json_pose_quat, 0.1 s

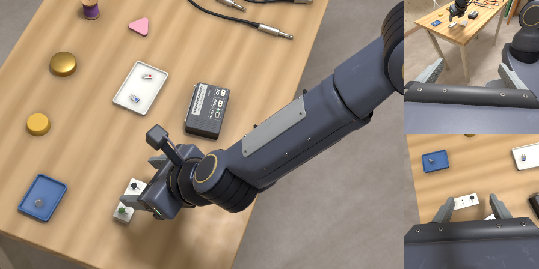R 402 -532 56, 34 -52 -78, -83 -55 0, 70. L 392 31 227, -18 -87 -46, -96 25 -9, 110. Camera 552 -111 1045, -24 -41 -88, -91 41 6
{"right": {"position": [0.402, -0.532, 0.056], "rotation": [0.159, 0.831, -0.446, 0.291], "gripper": 0.070}, "left": {"position": [0.392, 0.031, 0.227], "rotation": [0.386, 0.504, -0.690, 0.348], "gripper": 0.110}}

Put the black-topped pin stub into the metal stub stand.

{"right": {"position": [0.407, -0.539, 0.048], "gripper": 0.030}}
